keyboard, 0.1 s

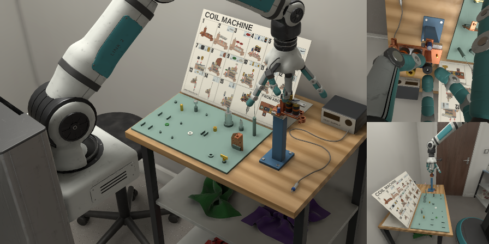R 216 925 1370, 0 100 0, -9 0 100, 22, tips 0 -20 146, 99 -32 141, 11 14 146, -11 15 146, -103 -33 138. Base. Camera 1162, -4 59 81, 100 6 0

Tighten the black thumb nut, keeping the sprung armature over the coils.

> e7 little -1 -1 -1
